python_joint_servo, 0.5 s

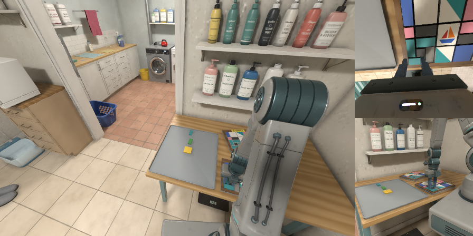R joints 15 25 -4 142 8 13 -13, 358 -97 49, 1 0 -100, -22 -97 0, 35. Torso joints 485. Base. Camera 8 154 748, 78 4 -62, 5 -100 0
arm.servo_j([0.255, 0.437, -0.067, 2.470, 0.137, 0.231, -0.223])
arm.gripper.move(0.035)
torso.move(0.485)
base.move(0.000, 0.000, 0.000)

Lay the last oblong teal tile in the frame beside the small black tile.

arm.servo_j([0.026, 0.522, -0.115, 2.185, 0.140, 0.434, -0.026])
